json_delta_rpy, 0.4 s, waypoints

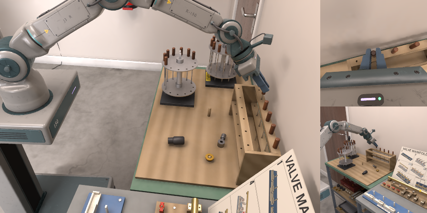R 860 15 201, 62 -17 -76, -26 -96 0, 11. Camera 553 -733 691, -4 79 -61, 100 5 0

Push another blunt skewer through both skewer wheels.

{"arm": {"position": {"x": -12.9, "y": 5.6, "z": 154.4}, "rotation": {"roll": 0.0, "pitch": 0.2, "yaw": -0.5}, "grip": 0.00}}
